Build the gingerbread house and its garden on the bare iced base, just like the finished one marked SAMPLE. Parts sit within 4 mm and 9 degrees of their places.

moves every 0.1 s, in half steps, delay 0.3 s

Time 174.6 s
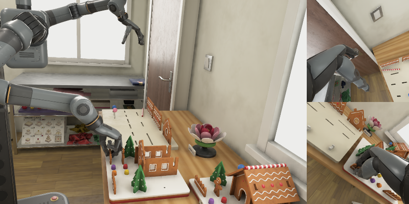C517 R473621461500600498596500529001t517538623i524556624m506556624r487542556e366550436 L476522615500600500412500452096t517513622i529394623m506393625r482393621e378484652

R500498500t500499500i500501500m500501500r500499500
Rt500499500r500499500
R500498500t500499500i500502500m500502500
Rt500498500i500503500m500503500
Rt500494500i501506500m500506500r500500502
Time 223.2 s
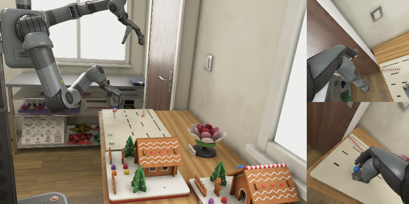C517 R458612580500600500597500524027t517525623i526569624m506568625r487540566e416579486 L476522616500600500412500452096t517513622i529394623m506393625r482393621e378484652

Ri500495500
Rt500504499i500499500m500498499
Rt501510498i500499499m500496498r500500498
Rt501508499i500501500m500497499r500500497
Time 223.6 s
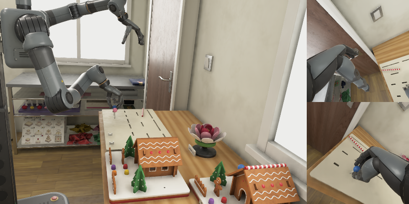C517 R458612580500600500597500524020t517527624i525564625m506563625r487540566e416579486 L476522615500600500412500452096t517513622i529394623m506393625r482393621e378484652

Ri500499499m500497499
Ri500498499m500496499r500500497
R500498500t500506499i500497499r500500497
R500490500t500507498
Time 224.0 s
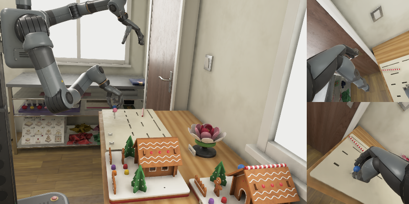C517 R458612580500600500597500524019t517528623i525564625m506563624r487540565e416579486 L476522616500600500412500452096t517513622i529394623m506393625r482393621e378484652

R500480500r500500497
R504468497500498500500
R513460490500496500500r500501497
R536460473500492500500
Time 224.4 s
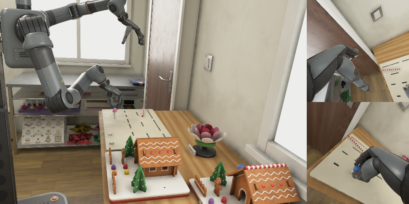C517 R458611580500600500597500524018t517528624i525564624m506563625r487541561e416579486 L475522615500600500412500452096t517513622i529394623m506393625r482393621e378484652

R560462456498486500500m500495498e530478458
R572468441500482500500t501507498r500501499e532472442
R578478434500482500500t501508498i500497499r500501499e525470435
R578486428500482500500t501509498r500501499
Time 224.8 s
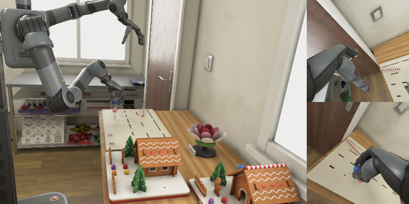C517 R462604577500600500596500527018t517529623i525564624m506563625r487541558e418578484 L475522616500600500412500452096t517513622i529394623m506393625r482393621e378484652

R575490423500482500500
R569494421500480498500
R567496418500480498500
R564498414500482500500
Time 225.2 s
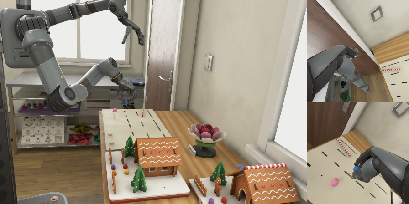C517 R478598563500600500591501540018t517529623i525564624m506563625r486542557e424571471 L476522615500600500412500452096t517513622i529394623m506393625r482393621e378484652

R561500409500482500500
R555502406500482500500
R549502406500482500500
R543504403500480500500
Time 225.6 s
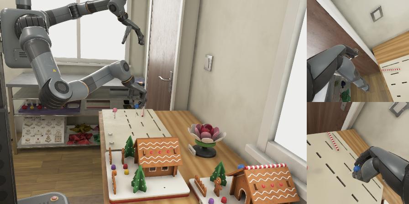C517 R493597544500600500584500554018t517529623i525564624m506563625r486543557e424562456 L475522615500600500412500452096t517513622i529394623m506393625r482393621e378484652

R537504402500480500500
R534504400500482500500
R528506397498482500500
R524506396498480500500
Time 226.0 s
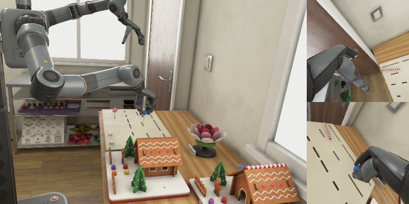C517 R504598523500600500576500565018t517529623i525564624m506563625r486543557e422552444 L476522615500600500412500452096t517513622i529394623m506393625r482393621e378484652

R520508398500480500500
R514510397500480500500
R510510398498482500500
R506512414498486502500
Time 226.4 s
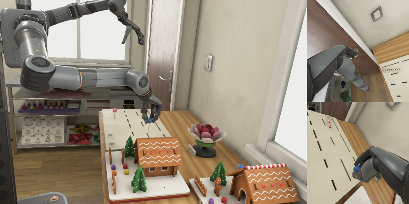C517 R510599504500600500567500574018t517529623i525564624m506563625r486543557e420541436 L476522615500600500412500452096t517513622i529394623m506393625r482393621e378484652

R501514434500490502500
R499516462
R500516486
R500514498
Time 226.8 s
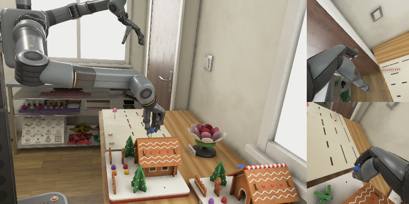C517 R512601479501600499555500584018t517529623i525564624m506563625r486543557e417538433 L476522615500600500412500452096t517513622i529394623m506393625r482393621e378484652

R500512500
hold
hold
hold
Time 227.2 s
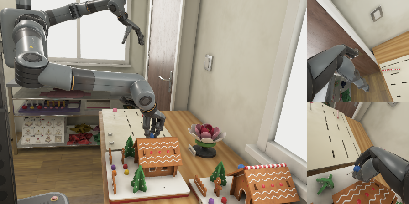C517 R512604474500600500553500585018t517529623i525564624m506563625r486543557e417539434 L476522615500600500412500452096t517513622i529394623m506393625r482393621e378484652

R500500502
hold
hold
hold
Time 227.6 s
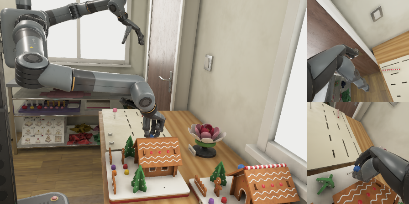C517 R512605474500600500553500585018t517529623i525564624m506563625r486543557e417539434 L476522615500600500412500452096t517513622i529394623m506393625r482393621e378484652

hold
R498504498t500508498m500494497
R498508498
R500508500
R500506500
R500506500
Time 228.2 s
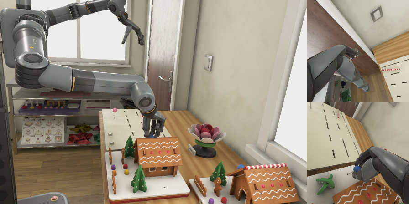C517 R512605474500600500553500585018t517529623i525564624m506563625r486543557e417540434 L476522615500600500412500452096t517513622i529394623m506393625r482393621e378484652

R500506500
hold
R498502500
R498504500
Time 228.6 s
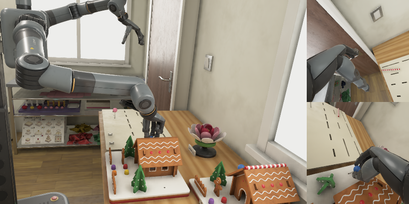C517 R512607474500600500553500585018t517529623i525564624m506562624r486543557e417540434 L476522615500600500412500452096t517513622i529394623m506393625r482393621e378484652

hold
R500502500
R500502500
R500504500
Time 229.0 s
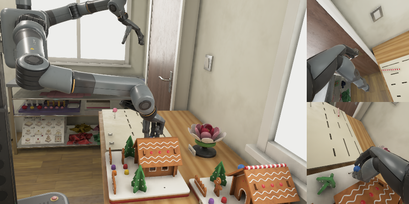C517 R512608474500600500553500585018t517529623i525564624m506562624r486543557e417541434 L476522615500600500412500452096t517513622i529394623m506393625r482393621e378484652

hold
R500500500
hold
R500500500
hold
Rt499509498m500495499
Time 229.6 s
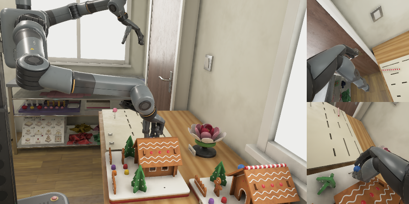C517 R512608474500600500553500585018t517529623i525564624m506562624r486543557e417541435 L475522615500600500412500452096t517513622i529394623m506393625r482393621e378484652

hold
hold
R500494500
R500490500
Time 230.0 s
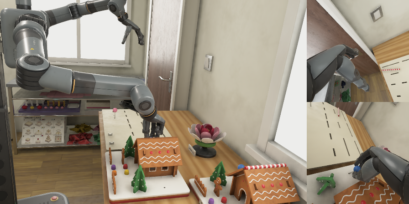C517 R512608474500600500553500585018t516529623i525564624m506563624r486543557e417541434 L475522615500600500412500452096t517513622i529394623m506393625r482393621e378484652

R500488500
R500488502
hold
R500496500t502508498
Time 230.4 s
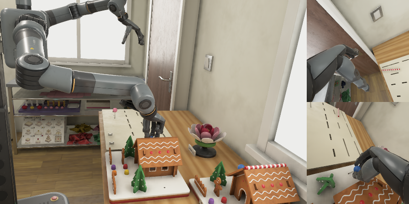C517 R512607474500600500553500585018t516529623i525564624m506563625r486543557e417540434 L476522615500600500412500452096t517513622i529394623m506393625r482393621e378484652

hold
hold
hold
R500500500
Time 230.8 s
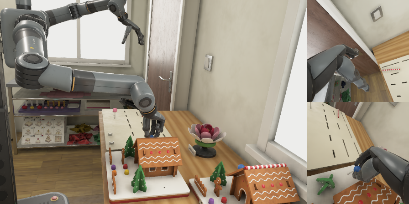C517 R512606474500600500553500585018t516529623i525564624m506563625r486543557e417540434 L475522615500600500412500452096t517513622i529394623m506393625r482393621e378484652

R498504498
R499506496
R498506498
R500506500
R500504500
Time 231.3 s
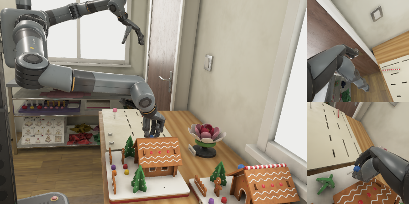C517 R512606474500600500553500585018t517529623i525564624m506562625r486543557e417540434 L476522615500600500412500452096t517513622i529394623m506393625r482393621e378484652

R500504500
hold
R500502500
R500502500
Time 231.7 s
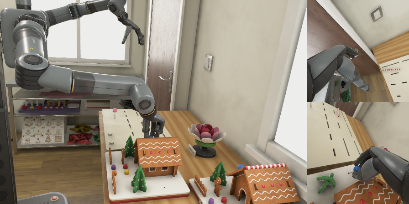C517 R512607474500600500553500585018t517529623i525564624m506562625r486543557e417540434 L476522615500600500412500452096t517513622i529394623m506393625r482393621e378484652

R498504500
hold
R500502500500498500500
R500502500
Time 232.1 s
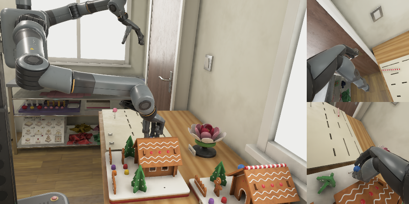C517 R512608473500600500553500585018t517529623i525564624m506562625r486543557e417541434 L476522615500600500412500452096t517513622i529394623m506393625r482393621e378484652

R500504500
hold
R500502502
R501504504494500501500
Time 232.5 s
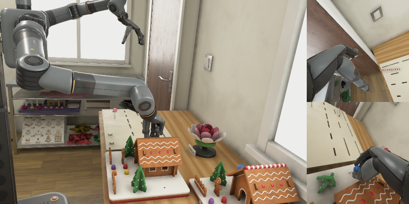C517 R512608473500600500553500585018t517529623i525564624m506562625r486543557e417541435 L475522615500600500412500452096t517513622i529394623m506393625r482393621e378484652

R503504506489500505500
R505504509489500505500
R503506508489500505500
R503506508489500507500
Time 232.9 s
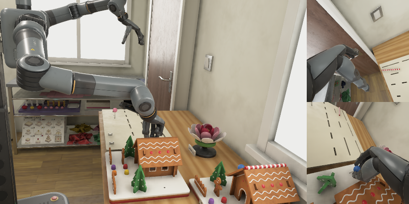C517 R512610474500600498552502585018t517529623i525564624m506562625r486543557e418541435 L475522615500600500412500452096t517513622i529394623m506393625r482393621e378484652

R503502506489500505500
hold
R500500500498500502500
hold
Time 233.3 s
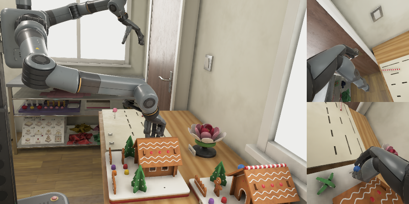C517 R513611475495599490552511585018t517529623i525564624m506562625r486543557e422540436 L476522615500600500412500452096t517513622i529394623m506393625r482393621e378484652

Rt499508498m500494497
Rt500506499i500498500m500496498
R500502502t500502500i500499500m500499500
Rt500499500i500501500m500501500
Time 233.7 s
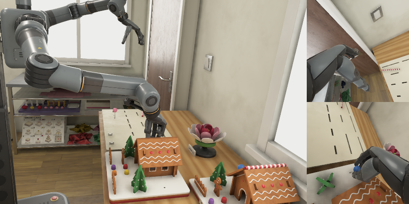C517 R513611476494599487552515584018t517529623i525564624m506562625r486543557e423540437 L475522615500600500412500452096t517513622i529394623m506393625r482393621e378484652

R500502500i500502500m500502500
Rt500498500i500503500m500502500
Rt501498500i500503500m500503500
R498500500502500498500t500496500i500504500m500506500r500499502
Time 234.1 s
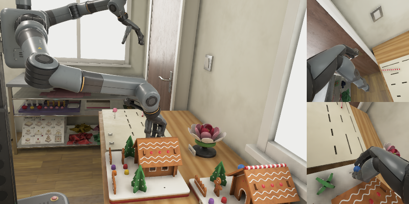C517 R513611476494599487552515584019t517527624i525564624m506563625r486543557e423540437 L475522615500600500412500452096t517513622i529394623m506393625r482393621e378484652

R497500496506500497500t500497500r500499505
R495498493509500495500i500503500r500498506
R495498491513500494500r500498506
R495500491513500492500r500499505
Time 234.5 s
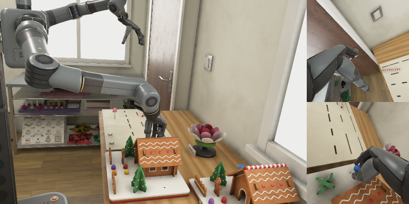C517 R513611476494599487552514584026t517525624i525568624m506567625r486542557e423540437 L476522615500600500412500452096t517513622i529394623m506393625r482393621e378484652

R495500491511500493500
R497500494506500497500
R499500496504500499500r500500501
hold
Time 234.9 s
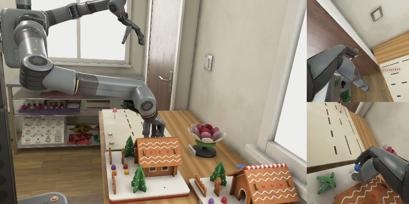C517 R512611474499600496553504585031t517523624i526570624m506570625r487540564e419541435 L476522615500600500412500452096t517513622i529394623m506393625r482393621e378484652

hold
hold
hold
R498498498
